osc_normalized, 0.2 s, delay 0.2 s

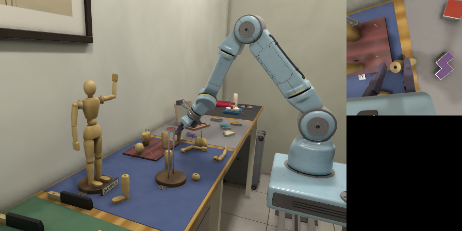R 595 -38 879, 61 0 -79, 0 -100 0, 39. Base. Camera 159 1008 1223, 40 -88 -24, -91 -42 2

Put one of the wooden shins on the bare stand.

[-0.002, 0.000, -0.002, 0.000, 0.000, 0.000, -0.08, 0.000, 0.000, 0.000]
